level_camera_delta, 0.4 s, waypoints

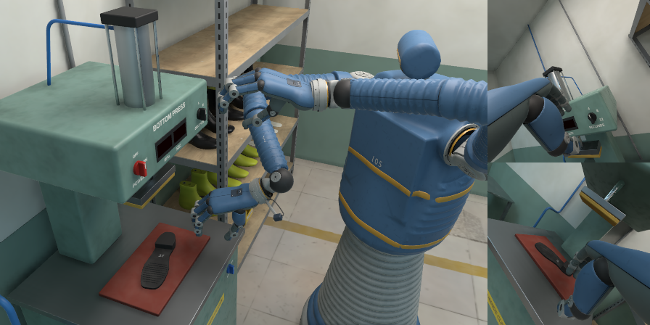R -82 966 1102, -31 95 11, -95 -30 -5, 78, tips 26 22 198, 37 127 199, 7 127 199, -22 128 194. L -7 495 1091, -74 67 10, 67 73 12, 78, tips 27 -23 198, 37 -127 200, 7 -127 200, -22 -128 194. Camera 1897, 1 52 85, 100 -2 0

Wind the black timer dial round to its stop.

R591487515482487510499t500499500i500501500m500500500r500500500 L485514513500514534501t500501500i500500500m500500500r500500500
